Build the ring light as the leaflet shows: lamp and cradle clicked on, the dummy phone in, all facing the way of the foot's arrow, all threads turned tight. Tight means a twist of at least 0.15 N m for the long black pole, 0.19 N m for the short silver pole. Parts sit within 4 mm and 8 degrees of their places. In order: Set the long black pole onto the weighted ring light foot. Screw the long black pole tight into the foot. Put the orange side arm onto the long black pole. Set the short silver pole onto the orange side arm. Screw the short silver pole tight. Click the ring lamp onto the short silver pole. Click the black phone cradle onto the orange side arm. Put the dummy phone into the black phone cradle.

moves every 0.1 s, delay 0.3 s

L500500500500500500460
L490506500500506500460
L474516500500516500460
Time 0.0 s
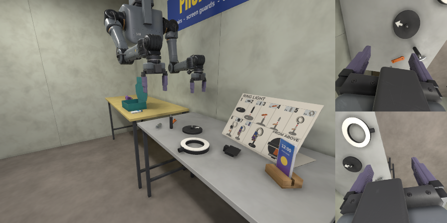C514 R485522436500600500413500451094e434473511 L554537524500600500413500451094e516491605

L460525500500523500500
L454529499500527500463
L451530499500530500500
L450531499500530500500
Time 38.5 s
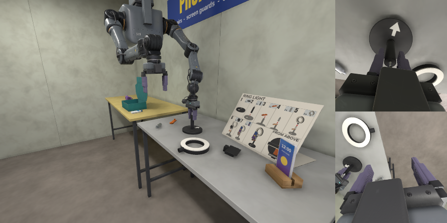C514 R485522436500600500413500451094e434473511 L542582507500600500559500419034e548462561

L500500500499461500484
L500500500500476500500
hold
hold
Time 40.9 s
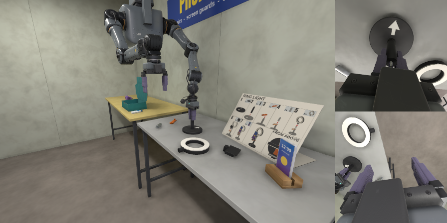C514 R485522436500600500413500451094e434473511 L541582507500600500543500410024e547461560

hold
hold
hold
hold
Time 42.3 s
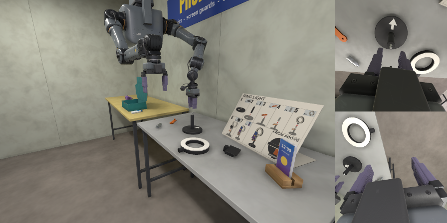C514 R485522436500600500413500451094e434473511 L542561507500600500541500409040e564451565

B501498484
B501497472
B502496461
B502494452
B502493444
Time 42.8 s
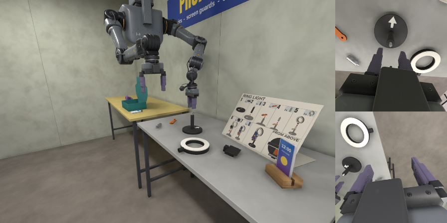C514 R481522435500600500412500453094e432473511 L540561505500600500539500408040e563451562

B502492436
B503492430
B503492427
B503491425
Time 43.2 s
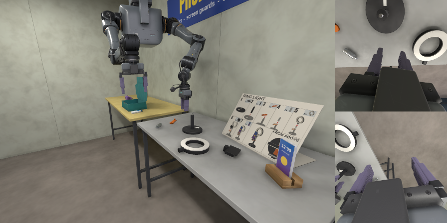C514 R456522431500600500406500466094e418473513 L524561491500600500526500403040e555451544

B503491424
B503491426
B503492429
B502492433
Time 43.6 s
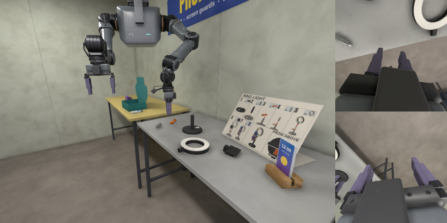C514 R417522431500600500401500488094e399473520 L497561475500600500503500400040e539451520

B502493439
B502494447
B502495457
B502496467
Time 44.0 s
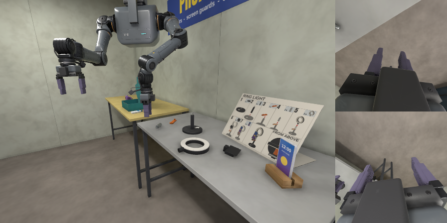C514 R379522441500600500401500510094e381473531 L466561465500600500481500402040e518451500

B501497477
B500499489
hold
hold
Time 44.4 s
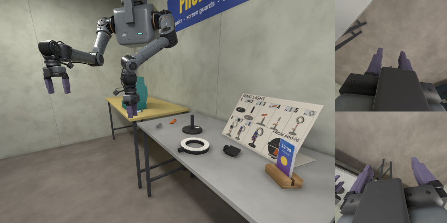C514 R357522451500600500403500524094e371473540 L446561463500600500467500405040e502451490

hold
hold
hold
hold
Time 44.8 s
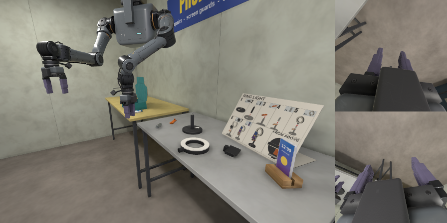C514 R354522452500600500403500526094e370473541 L444561463500600500466500406040e500451489

R500502500 L500502500
R500508500e500508500 L500508500e500508500
R500517500e500517500 L500516500e500517500
R500523501e500521500 L500523501e499522500
R500524500e500521500 L500525500e498522501
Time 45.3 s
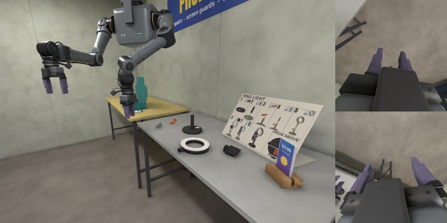C514 R354523452500600500403500526094e370473541 L444562463500600500466500406040e500451489

R500523500e500521500 L500523499e499522501
R500521500e500521500 L500521500e500521500
R500520500e500521500 L500520500e500520500
R500520500e500520500 L500520500e500520500
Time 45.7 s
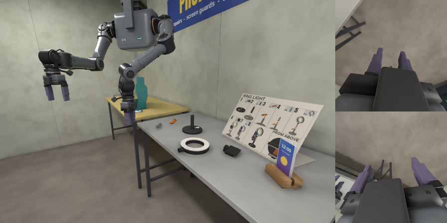C514 R354533452500600500403500526094e370481541 L444572463500600500466500406040e499460489

R500520500e500520500 L500519500e500520500
R500516500e500520500 L500516500e502518499
R500509500e500516500 L500509500e503513498
hold
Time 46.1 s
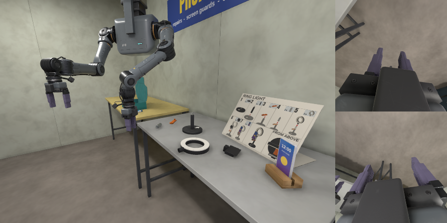C514 R354542452500600500403500526094e370491541 L444581463500600500466500406040e499469489

L500500499
hold
hold
hold
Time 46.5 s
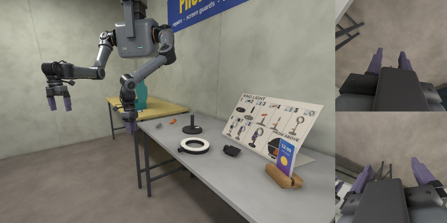C514 R354546452500600500403500526094e370497541 L444584463500600500466500406040e500475489

L517501511500493500508
L535501523500486500500
L547501531500482500500
L548500534500479500500
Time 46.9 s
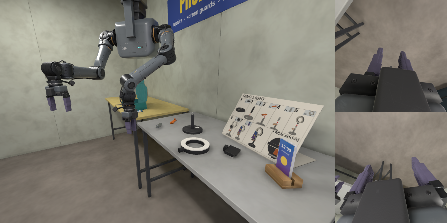C514 R354546452500600500403500526094e370497541 L444585463500600500467500406040e500475489

L547501537500478500500
L545501540500478500500
L542501544500478500500
L539501547500477501500
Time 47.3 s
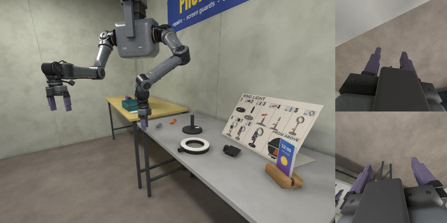C514 R354546452500600500403500526094e370497541 L465585478500600499496499400048e522476494

L537501549501477501500
L537501549501478500500
L535501550500478500500
L533501552500477500500
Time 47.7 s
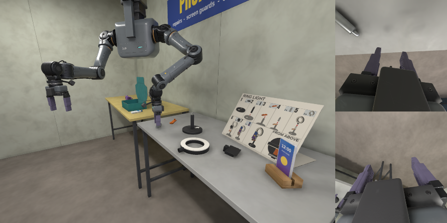C514 R354546452500600500403500526094e370497541 L483585498500600499531499405048e544475505

L530501553500478500500
L526501554500478500500
L522501557500478500500
L519501557500479501500
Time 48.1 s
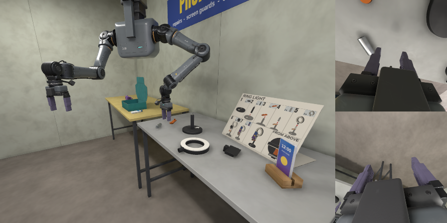C514 R354546452500600500403500526094e370497541 L498585521500600500562500421048e559471518

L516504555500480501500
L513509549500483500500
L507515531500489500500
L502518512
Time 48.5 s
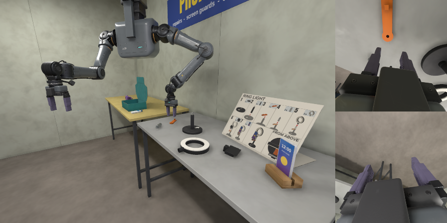C514 R354546452500600500403500526094e370497541 L507586547500600500584500446048e568467530

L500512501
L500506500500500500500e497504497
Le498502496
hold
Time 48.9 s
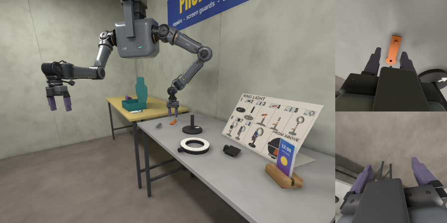C514 R354546452500600500403500526094e370497541 L509592558500600500591500458048e568471535

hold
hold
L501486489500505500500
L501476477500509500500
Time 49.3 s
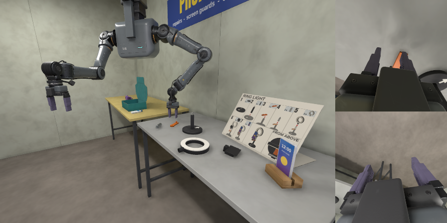C514 R354546452500600500403500526094e370497541 L510593558500600500591500459048e567472534

L503487465500509500500
L503503462500507500500
L502512473500504500500
L501515487
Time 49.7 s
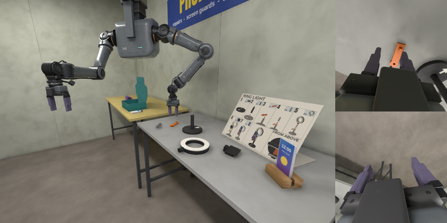C514 R354546452500600500403500526094e370497541 L510587551500600500587500451048e569467533

L500511496
L500505499
hold
hold
